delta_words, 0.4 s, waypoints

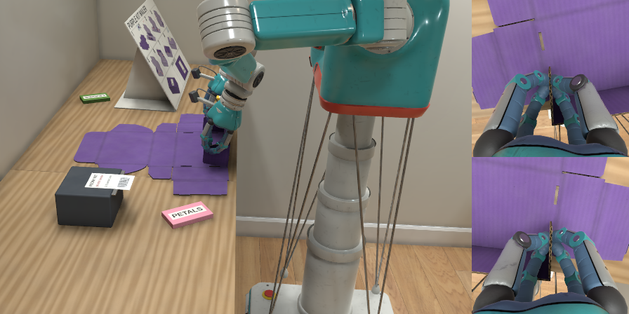R -36 580 1398, -33 94 -5, 52 23 82, 1, tips 0 -6 122, 8 0 122, 0 8 122, -7 0 123. L -28 579 1199, -34 94 4, -56 -24 80, 0, tips 0 7 122, 8 0 122, 0 -7 122, -8 0 123. Base. Camera 1433, 3 45 89, 100 -6 0

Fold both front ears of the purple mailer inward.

R right 14 down 2 near 21 tipaway 1 ccw 38 tipright 1 close 1t500520485i470500476m500474479r530500475 L right 12 down 2 away 23 tipnear 1 cw 38 close 1t500480485i473500478m498529476r530500475 B500500500
